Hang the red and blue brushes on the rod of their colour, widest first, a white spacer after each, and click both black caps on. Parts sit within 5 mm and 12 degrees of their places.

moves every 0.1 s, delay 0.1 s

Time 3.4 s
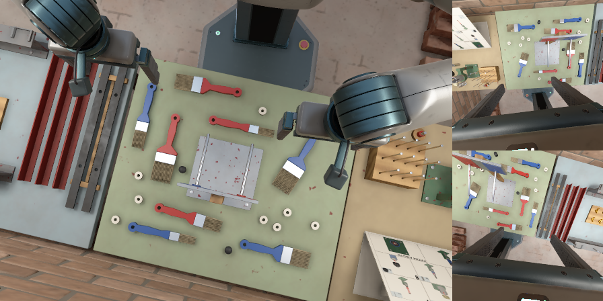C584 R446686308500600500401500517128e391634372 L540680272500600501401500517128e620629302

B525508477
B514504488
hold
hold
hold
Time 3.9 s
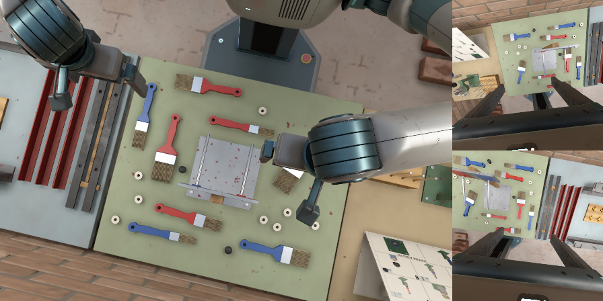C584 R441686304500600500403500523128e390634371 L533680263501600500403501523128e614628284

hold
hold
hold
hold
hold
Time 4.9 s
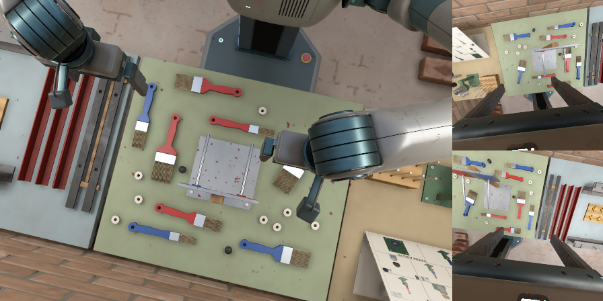C584 R441686304500600500403500523128e390634370 L533680263501600500403500523128e614629284

R501493502e500495498 L501494502e499496499
R501487502e500488498 L501487502e499489499
R502480501e500480498 L501480501e499481499
R502474501e501475498 L502474501e499476499
R502468501e502472498 L502468501e498473499
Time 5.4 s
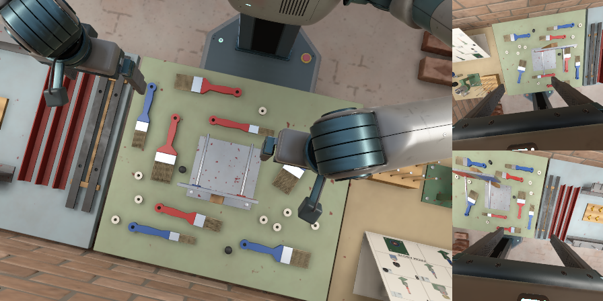C584 R441683304500600500403500523128e390631371 L533676263501600500403500523128e614625284

R501466501e502471498 L502467501e498473499
R501468501e501472498 L501468501e498473499
R501470501e501473498 L501471501e498473499
R501472501e500473497 L501471501e498474499
R501471501e500473497 L501471501e498474499
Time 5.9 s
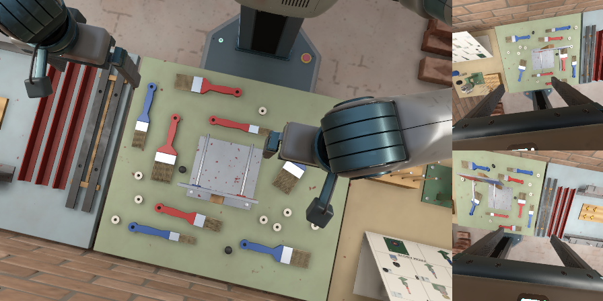C584 R441670304500600500403500523128e391619371 L533664263500600500403500523128e614614284

R502473501e500473498 L501473501e499474498
R502472501e500473498 L501473501e499474498
R502472501e500472498 L502473501e499474498
R501472501e500472498 L502472501e499473499
R501471501e500472498 L502471501e499473499
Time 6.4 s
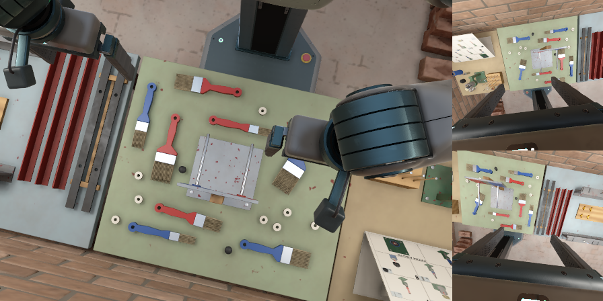C584 R441659304500600500403500523128e391608371 L533653263501600500403500523128e614603284

R501471501e501472498 L501471501e499473499
R501471501e500473498 L501471502e499474499
R501472501e500473498 L501472502e499474498
R502472501e500473498 L501472501e499474498
R502475502e500473498 L502475501e499475498
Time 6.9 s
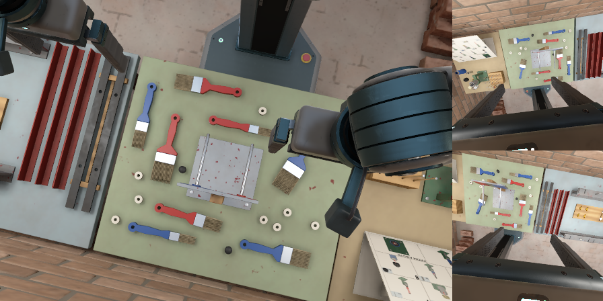C584 R441648304500600500403500523128e391597371 L533641263501600500403500523128e614591284

R502479502e499476498 L502480501e500477497
R501486501e499483498 L502487501e500484497
hold
L501497501
R501498501
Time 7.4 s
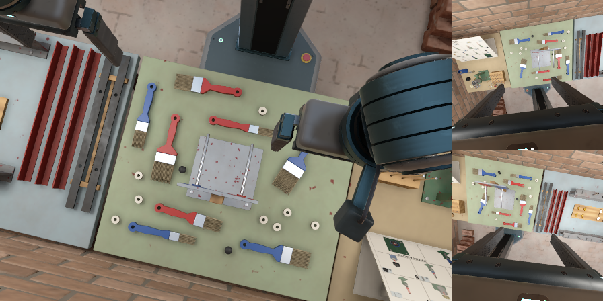C584 R441640304500600500403500523128e390588371 L533634263501600500403501523128e614583284

hold
hold
R503504501501502498460 L502504501502498503460
R506512500502506494460 L503511499505495506460
R510525497505512488460 L505525496510489512460
R514538494507517481460e483528494 L507537492514484517460
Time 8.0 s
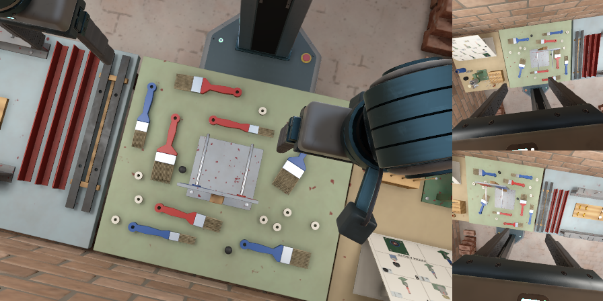C584 R441642304502600501403502525088e390589370 L533635263498600502402498521096e616584283

R518551491510523475462e477539495 L508550489519478524460e557555484
R521559489511527470500 L509557487522474528480e567567488
R523564489512530468500e467565498 L510561486524471531500e572576494
R524565489513532467500 L511562485525470531500e572581502
R523565488513533466500 L510562483524469531500e568582510
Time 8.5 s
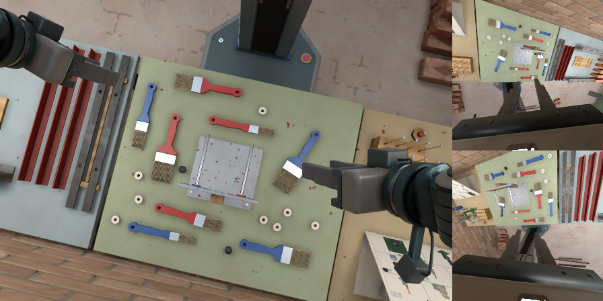C584 R447659301533594508418525551036e380605369 L535652259468593520405469492038e638606278

R521564486513534467500 L510562481524468531500e562581517
R520564485513534467500 L511562480523467530500
R518564484513535468500 L512562478522466529500
R517564484514535470500 L513561476521464527500
R515563484514536473500 L513561475520463524500
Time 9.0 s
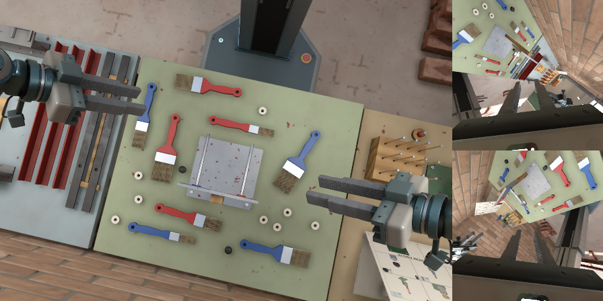C584 R457689294577564496472539588036e370632373 L539681250420557520445446436038e664639285

R512564485515538477500e494542513 L514562474520461521500
R510566486517541481500 L515564473520458517500e521548527
R507568488519543486500 L517566472521456511500
R504568490522543491500 L518568472522455506500
R502566493524543496500 L518569473523455501500
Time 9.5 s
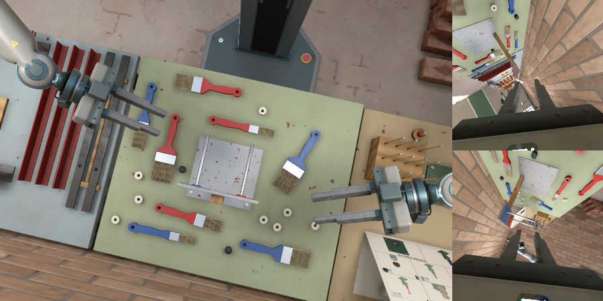C584 R463716287583542463533517593036e368650378 L544706239406530482505461408038e675661297

R499563496525543500500 L518569475525456497500e488518489
R497560500527542504500 L519569477527458492500e478506475
R493559504529541507500e509512454 L520570479530460488500e468496463
R491558508531539509500e512521451 L521569482533463484500e458488454
R489558513533538511500e516531449 L521567484535465481500e451484449
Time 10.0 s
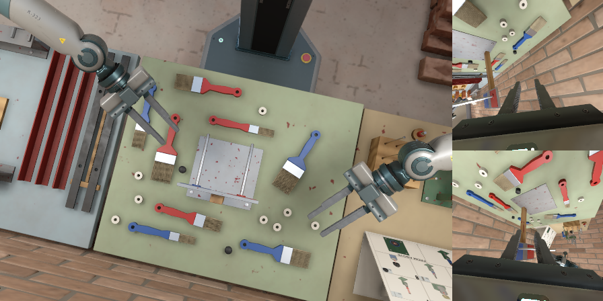C584 R463741285553559439580488558036e369656369 L551735229431547445559492420038e671669293

R489557517536536512500e522528438 L521565488536467480500e443482448
R490555520537535512500e530521428 L520563490536469480500
R491552520536533512500 L519559492535471481500
R492549519534530512500 L517555494533473482500
R494544516528525510500 L513549497528477485500
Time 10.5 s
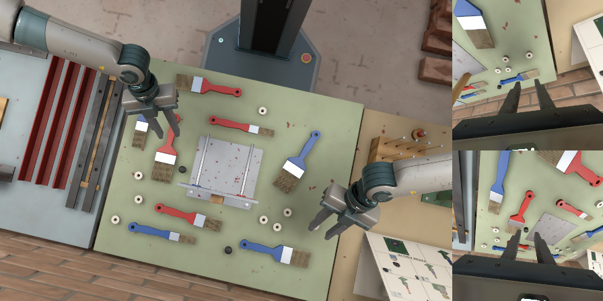C584 R458765290514590459599486504036e378666344 L560763222473586456589505454038e649663273

R496539514522519508500 L509544500521482489500
R497531510513512505500 L505534502513489493500
R499523506507506503500 L502525502
R500513503 L501514501
hold
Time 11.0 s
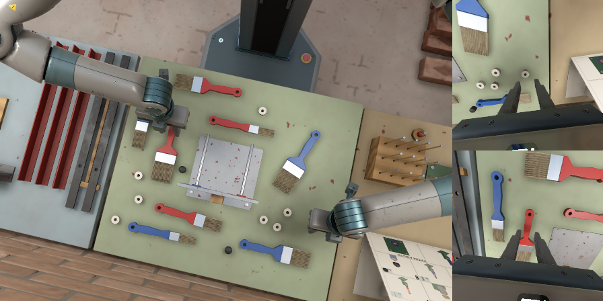C584 R457780295497599486597500476036e389671328 L564780221495598479597500477038e632666264

hold
hold
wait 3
R500499501 L500498502
L500497502
hold
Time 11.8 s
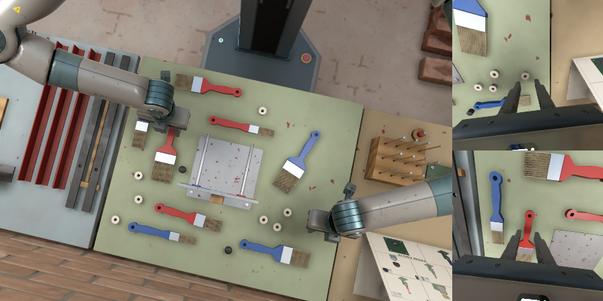C584 R457782295496599487597500476036e390672327 L564782221495598480597500477038e631667264

hold
hold
R500506502 L499506503
R500513503 L498513505
R501518504500499500500 L498519506
R501519503 L498519504
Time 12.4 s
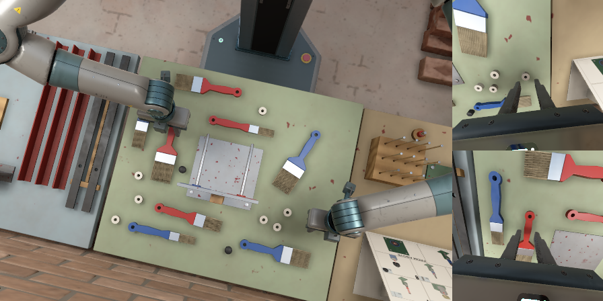C584 R456784295496599487597500476036e390674327 L563783222495598480597500478038e631668264

R501516503 L499516503
R500513502 L500512502
R500508501 L500508502
R500505501499500500464 L501505501500500500462
hold
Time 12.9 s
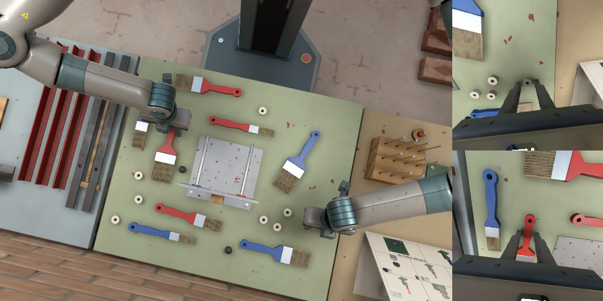C584 R457791296497599487597500477036e391678327 L563790223495598480597500477038e629673264

hold
hold
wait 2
R500493501
R501484501500501499500
R506471500498506498500
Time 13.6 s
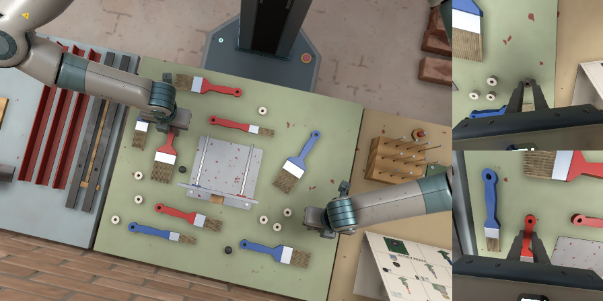C584 R457790296497599486597500477022e391678328 L563790223495598480597500477022e629673264

R513463500496513496500
R523462500492525492500
R533466500488535488500
R540472500486542485500
R543477499484544483500
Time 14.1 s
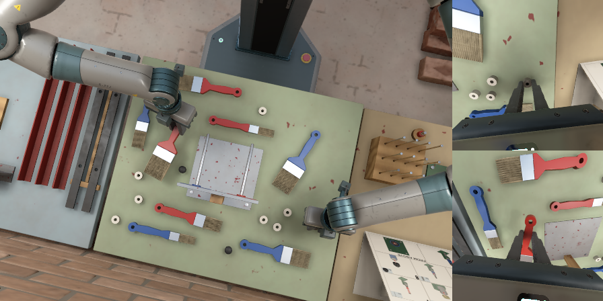C584 R464777296501597477586488450022e388677331 L563790223495598480597500477022e629673264

R545480498483545482500e517548504
R545481498481545481500e524556503
R545481498480545479500e531562504
R546481497479545477500e536568506
R546479496478543474500
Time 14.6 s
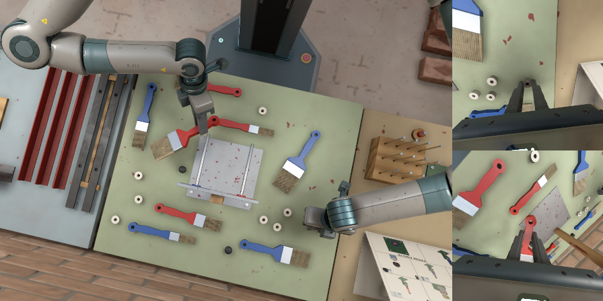C584 R482769295503588453534455418022e395697333 L563790223495598480597500477022e629673264

R545477495477541472500
R543473493476537469500
R541468491474533466500e541556525
R536463491472530464500e537549528
R532459492472528462500e536544530
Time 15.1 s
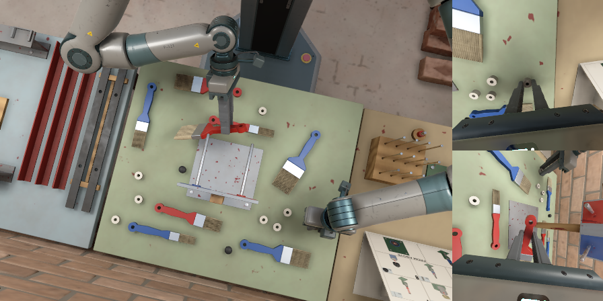C584 R500759292503567425467430437022e413724339 L563790223495598480597500477022e629673264

R528458495472527461500e537542532
R525460497473526461500e540540532
R522465498474526460500e544537532
R519470499475526460500e547535534
R516478499477525460500e550535544
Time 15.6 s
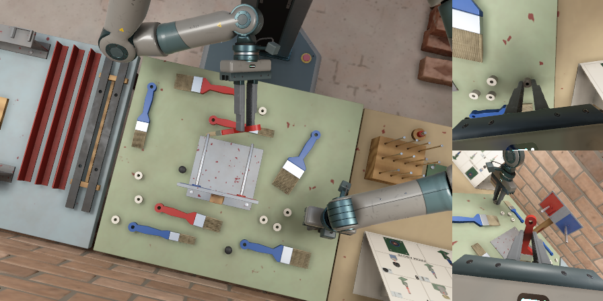C584 R512744289497534406415449484022e430742352 L563790223495598480597500477022e628673264

R512487499480524462500e550531542
R508496497484521467500
R505502494487517474500
R502503490492510483500
R499502489
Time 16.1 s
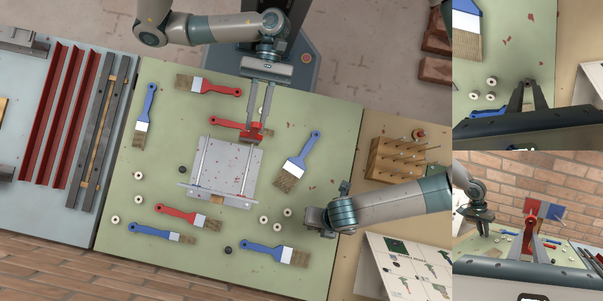C584 R516740288480516403402492519022e449754366 L563790223495598480597500477022e628673264

R498500492
hold
R498499499
hold
hold
hold
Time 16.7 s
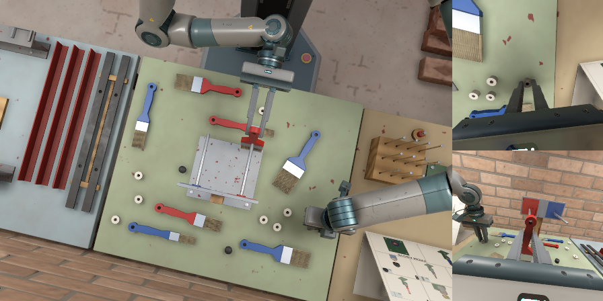C584 R516741284478514404403500523022e451754366 L563790223495598480597500477022e628673264

R499500497
R499500493
R498500490
R497499489e498497489
R497499489e498497489
R497499490e498497490
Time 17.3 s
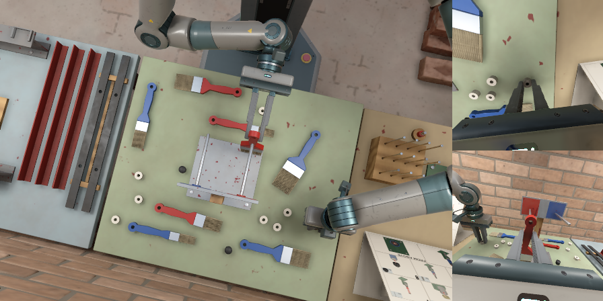C584 R515741281478514404403500523022e451754365 L563790223495598480597500477022e628673264

R497500492e499497493
R498499494e499498494
R498499496e499498496
Re500499497
hold
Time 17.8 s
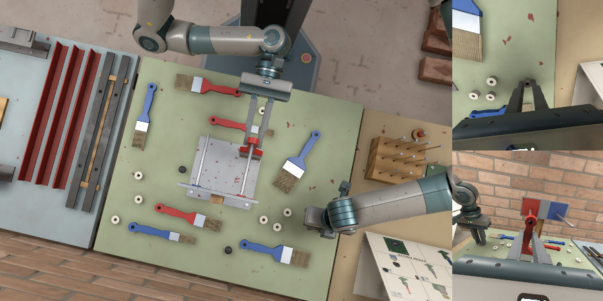C584 R515741278478514404403500523022e450753362 L563790223495598480597500477022e628673264

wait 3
R499499502
hold
R498499502
hold
hold
R499499501499501500500
hold
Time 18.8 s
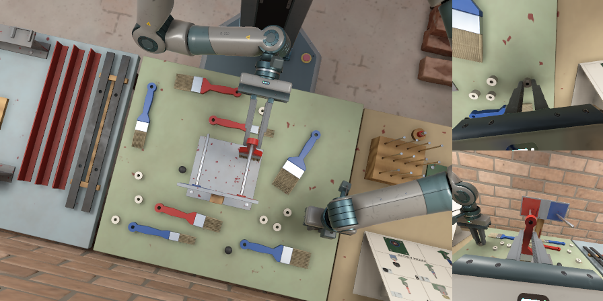C584 R514741278478514404403500522022e449753362 L563790223495598480597500477022e629673264

hold
R496499488
R492499474e494493483 L499499501
R488499456e491488472 L499496501
R485499444e490485467 L499492501
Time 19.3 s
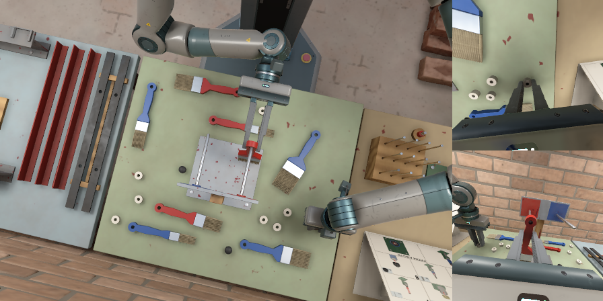C584 R513741274477514404403500523022e449752360 L563790223495598480597500477022e628673264

R485499442e491485467 L499484501
R486499447e492485470 L499476503500499501500
R489499461 L497470510499496505500
R493499475 L494466518497493510500
R496499487 L491465528496490517500
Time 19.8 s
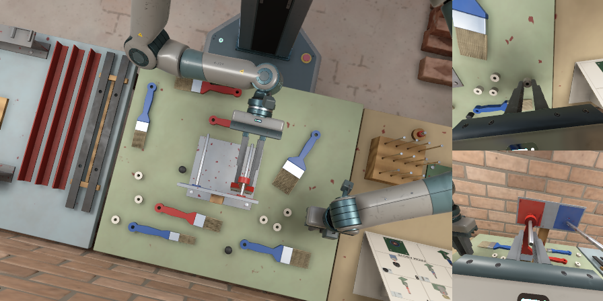C584 R508742253477514404403500523022e446747348 L563784223494598479598501479022e631669265

R498499494501500500510 L489466535495488522500
L488467540494486525500
R499499501 L487469542494486527500
R501499508 L487469543494486527500
R503499517 L487470543494486528500
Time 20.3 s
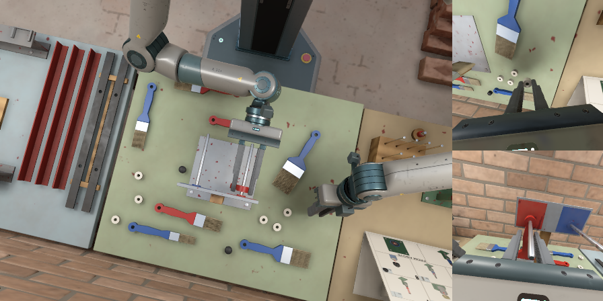C584 R507742249477514404403499523032e446746346 L559771237471591469596528494022e651670276

R507500533e503508515 L487471543494486528500
R510500547e505511522 L487472542495487528500
R513500559e507514529 L487472542495488528500
R514499564e508514533 L488472541495488528500
R515502564501497501500e505512534 L488473540495489528500
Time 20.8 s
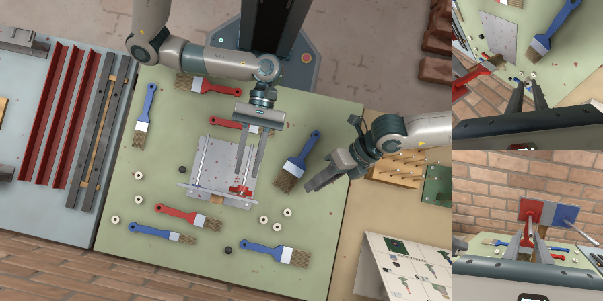C584 R511742262477515404403499523032e447749353 L554760253447572455578562508022e669682295

R515506560505493503504e496509532 L487474538495489527500
R513516550513482507500e473499521 L486475537496489526500
R512525540521472511500e452486506 L484475536496488526500
R509532531527465515500e439474490 L481475535495487526500
R506536527530462518500e439466475 L479475533495485527500
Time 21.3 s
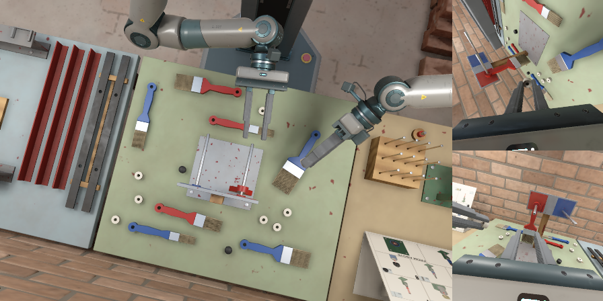C584 R517746285492525404401491506036e441751364 L549749269433546442548587514022e675695312

R503536527532463520500e446461463 L475476530494481526500e473568536
R500536529533464522500 L472477527494477524500
R495533533534464522500 L468478523495474521500
R488532538534464522500 L467480520496471518500
R478529545533463520500 L466482517497470516500
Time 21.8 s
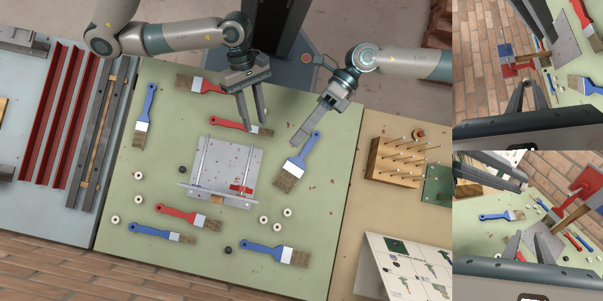C584 R518761296523566428417475450036e421736351 L539740280440519422511598515022e663723327

R470526553531461516500 L466484516498469514500
R462524560527462510500 L468486515499470513500e394563550
R459521563523464504500 L470487514499472511500e396547545
R462520557517471500500 L472488511499475510500e406532537
R470520545512479498500 L476490507500478508500e418521529
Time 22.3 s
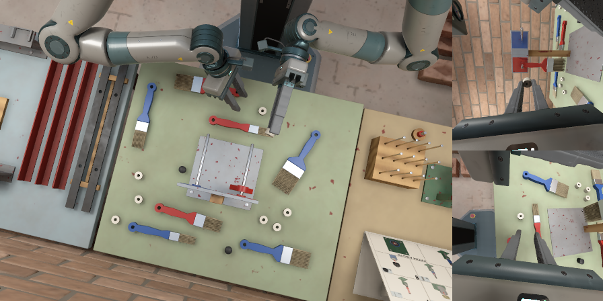C584 R507772317532592475460489409036e402716343 L525734286475507404485598511022e624753347

R481519528507487498500 L482493501500484506500e437512518
R491517514 L488495496500489504500e457506508
R498511505 L493497493
L497498493
L499499495
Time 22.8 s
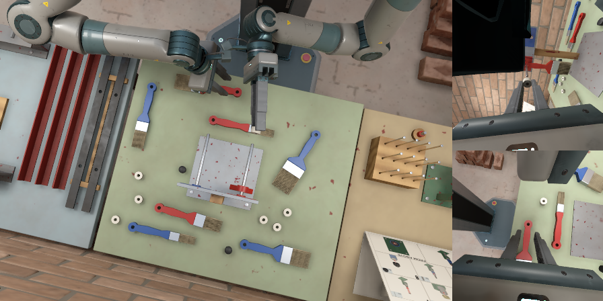C584 R498780328537593492478500402036e392708351 L517731286497505400475597506022e599759355

hold
hold
L501499501
hold
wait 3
R503499500 L502500501
